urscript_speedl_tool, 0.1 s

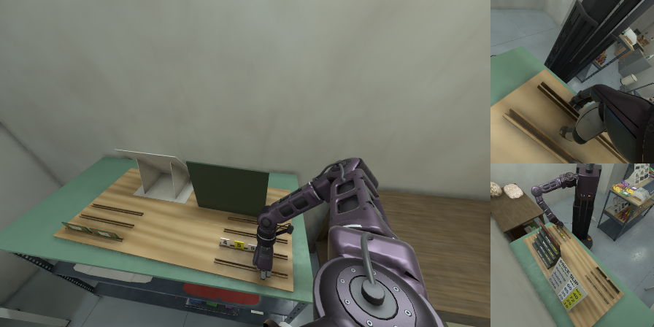R 76 656 237, 3 99 16, -18 16 -97, 36, tips 12 20 104, 20 69 106, 5 69 106, -9 34 55, -18 33 50. Base. Camera 686, 0 62 78, 100 0 0

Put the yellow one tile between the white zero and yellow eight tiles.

speedl(in_tool([0.010, -0.054, 0.006, 0.05, -0.03, -0.06]), a=5)
rq_move(187)
set_thumb([0.000, 0.000, 0.000])
set_index([-0.007, -0.028, -0.012])
set_middle([-0.001, -0.022, -0.009])
set_ring([0.000, 0.000, 0.000])
set_little([0.000, 0.000, 0.000])
set_base([0.000, 0.000, 0.00])
